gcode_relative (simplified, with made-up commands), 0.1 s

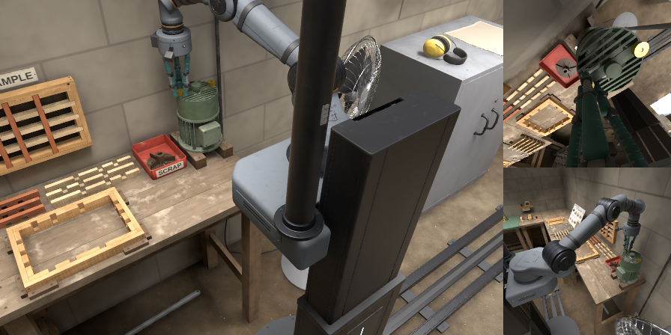R 671 32 257, 0 0 -100, 9 -100 0, 24. Base. Camera -424 538 915, 62 -45 -64, -58 -81 1

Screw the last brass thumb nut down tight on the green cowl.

G91 G1 X0.0 Y0.0 Z0.0 A0.3 B0.1 C-13.0 S19.3
